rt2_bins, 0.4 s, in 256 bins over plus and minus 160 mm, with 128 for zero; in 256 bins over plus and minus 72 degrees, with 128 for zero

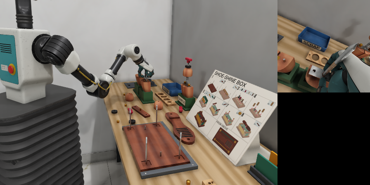R 642 -244 148, 16 24 -96, 69 -72 -7, 9, tips 17 30 106, 18 63 109, 6 45 63, -11 43 56, -22 42 51. Base. Camera -567 -949 536, 80 50 -33, 53 -85 -1

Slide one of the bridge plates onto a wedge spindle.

0 129 127 122 127 128 128 255 128 128 128 128 128 128 128 128 128 128 128 128 128 128 128 128 128 128
